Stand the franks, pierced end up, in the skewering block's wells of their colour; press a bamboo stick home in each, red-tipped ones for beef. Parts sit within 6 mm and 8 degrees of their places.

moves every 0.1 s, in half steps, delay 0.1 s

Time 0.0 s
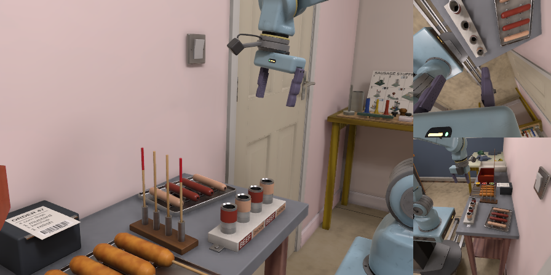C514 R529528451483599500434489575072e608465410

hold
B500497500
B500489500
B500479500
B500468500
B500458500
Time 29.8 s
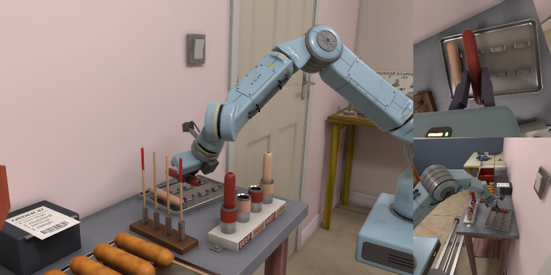C514 R489580472459582541564494577021e571500492

R527456480536438475500e522476508
R532458473542430473500e524476504
R537462472548424468500e523478502
R540464470553422467500e521478501
R541468468554422465500e520480499
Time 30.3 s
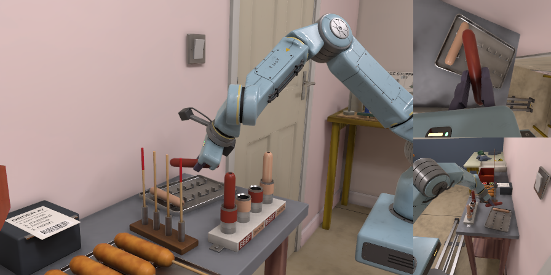C514 R498569465452577543501452588021e577494494

R543470467557424463500e519482495
R544472466560426463500e516484492
R545474463560426463500e514486491
R545476463562426462500e514488491
R543480467565428462500e509490490
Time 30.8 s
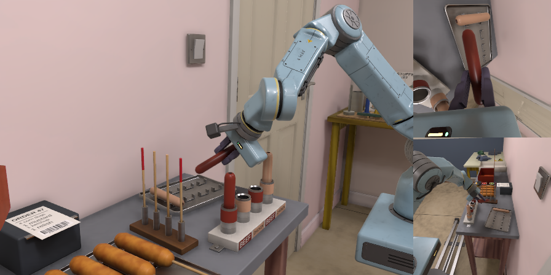C514 R510561456444569546434430527021e582489492

R543482467566430464500e508492491
R540484467565432462500e504496492
R537488469563436463500e501498494
R532492473560440466500e499500496
R528494477555446470500e497502497
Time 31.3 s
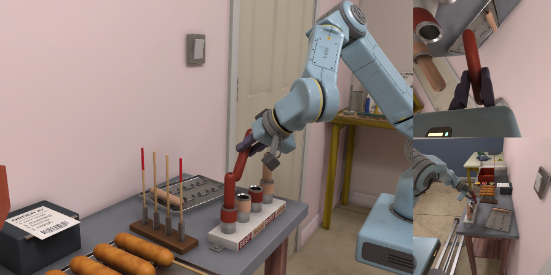C514 R522557447436561546427471437021e583488490

R523498481546456474500e495504497
R518504485536466481500
R509512492521480491500
R503516497
R500512500500500500500
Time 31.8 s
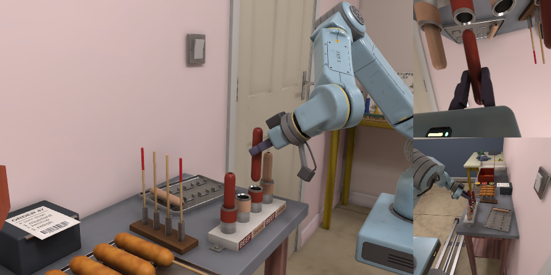C514 R526558444432558545445501416021e581489489

hold
R500502500
hold
hold
hold
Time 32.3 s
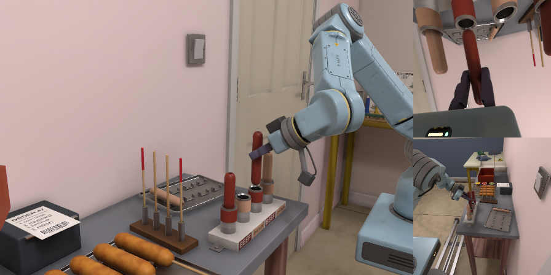C514 R526559443432558545445501416021e581490489

R500504500
R500512500
R500520500
R500528500
R500540500e476522496
R500550500e471528496
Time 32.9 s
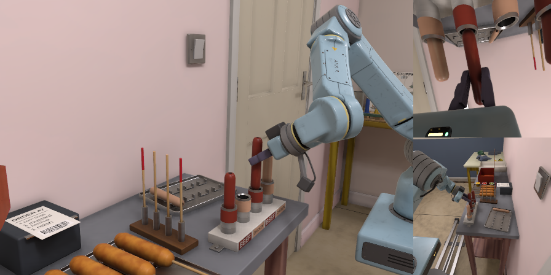C514 R526564443432558545445500417021e577493488

R500546500e476524494
R500532500e482518494
R500520500
R500512500498500501510
hold
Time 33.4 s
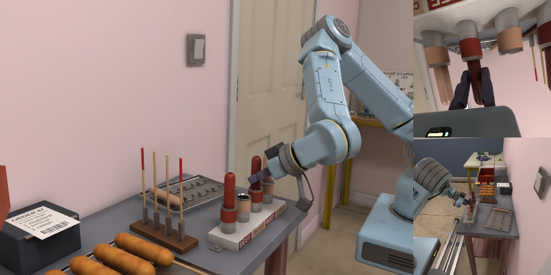C514 R526574443432558545445500417021e573497486

hold
R500500500
hold
hold
R503494495
R507486489
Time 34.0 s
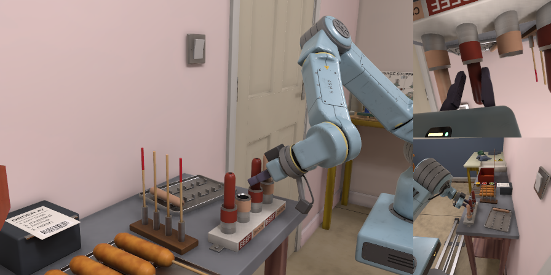C514 R526573443432558545445500417031e573497486

R513472484
R514458486497502500500
R510446487487514506500e533468496
R502440493472528513500e537466498
R492440499458542522500e538466499
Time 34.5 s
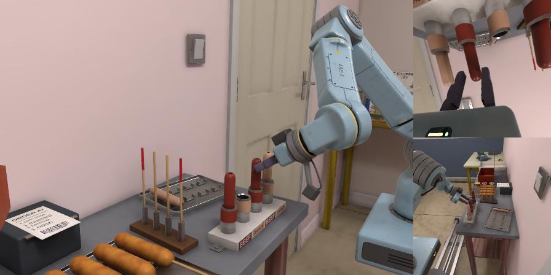C514 R528560440435560546434484427031e580490484

R482444507449552527500e536470499
R469454516443560532500e527478501
R458464522440564534500e518486503
R449480527438566535500e507496505
R445494528438568538500e495504504
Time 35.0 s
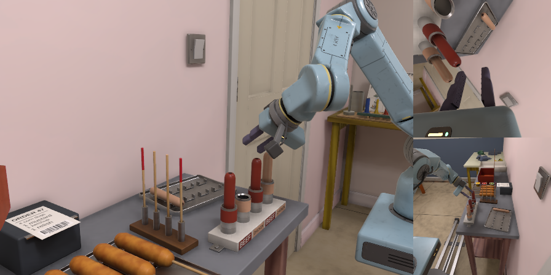C514 R519551444442566547421441486031e587485485

R440508531437572540500e487510503
R440520534438572538500e480516504
R437532537440574537500e473522505
R436542535440574537500e467528504
R437548531443576537500e464532501
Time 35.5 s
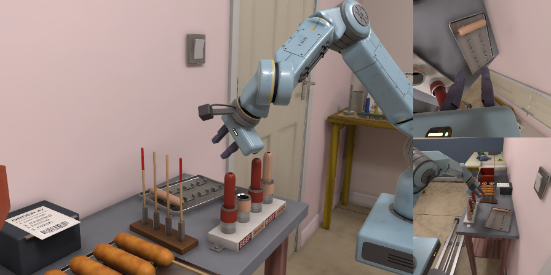C514 R501558454451575544473438574031e581489486

R439552533445578538500e462536498
R442556530447578536500e461538496
R443556529450576534500
R449554524456572531500
R457554520461568528500
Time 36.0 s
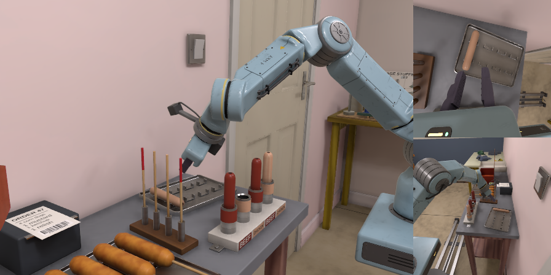C514 R487571461457580542542477588031e570500484

R466548518468556524500
R473542515474544519500
R487530506486524511500
R496522501495508504500
R499512498
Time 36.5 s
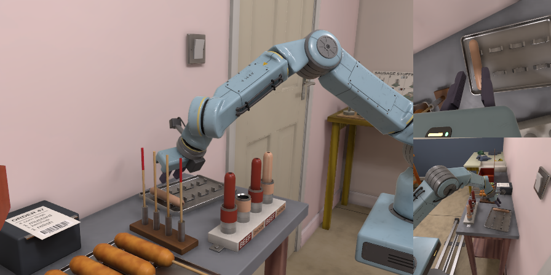C514 R481581464460582540571501570031e566506482

hold
R500502500
hold
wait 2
R500520500
R498538501e485520504
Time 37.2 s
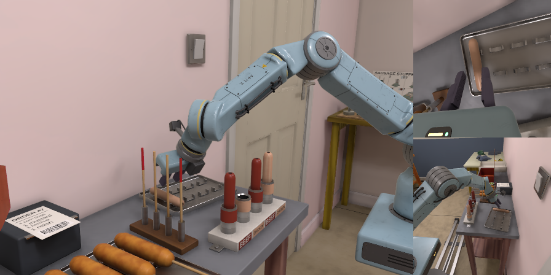C514 R481582464460582540571500571031e565507482

R494550502502500499500
R494546502
R495536497
R496522495500500500487
R497510497
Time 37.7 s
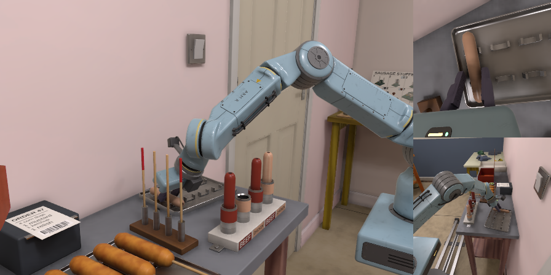C514 R479593463460582541571499570030e561513481

R499504498
hold
hold
R500500500500500500495
hold
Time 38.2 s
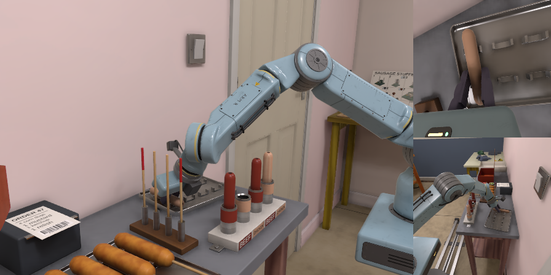C514 R479594463460582540571500570021e561513481

hold
R500488500
R498474501
R498456501
R503444500502496499500
R509438495509482492500
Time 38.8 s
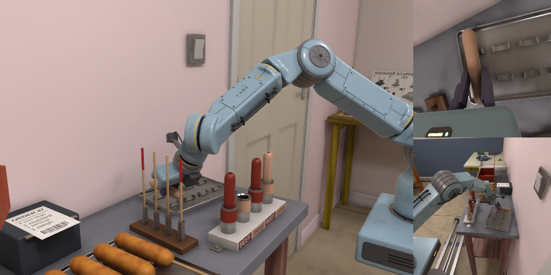C514 R479585463460582540570499571021e563509482

R515440490520464486500
R520446483530448480500e521472513
R526448481536436475500
R532450479543428470500
R536454475546424467500
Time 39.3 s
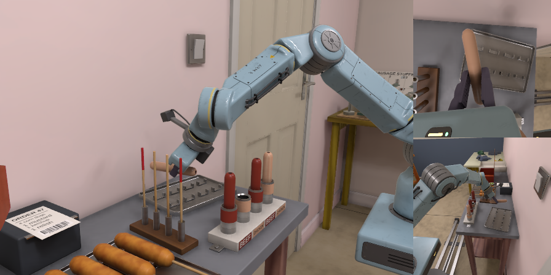C514 R485570459455579542524466591021e569501484

R538458471550422466500
R541460468554420465500e519478505
R545464463559422464500e517482502
R545468463559424464500e516484494
R545474457560428463500e515486490
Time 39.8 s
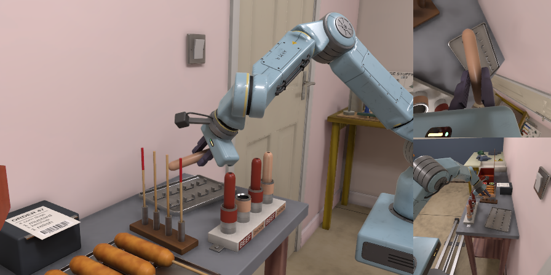C514 R497560450447572544448431551021e575494485

R547478456563428463500e511490488
R545484457563428463500e508492488
R544488459563430463500e505494488
R542492460566432464500e501498486
R539496462563436466500e498502488
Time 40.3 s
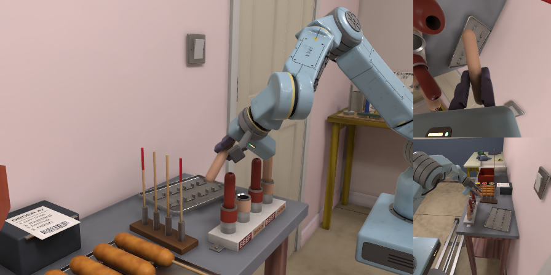C514 R509556439439564547421450465021e577492482

R534500466558440467500e495504491
R533502470555446470500e494506492
R525506477548456476500
R519508482537466482500
R509512490519480489500
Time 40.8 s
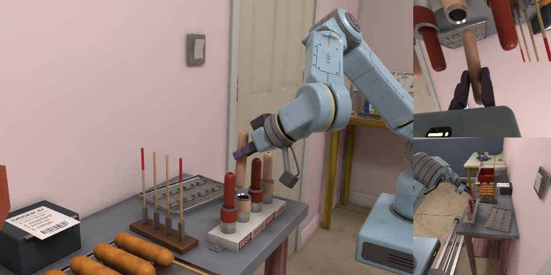C514 R517557431432558545444499417021e576494479

R505516496
R500512500502500499500
R500506500
hold
R498500501
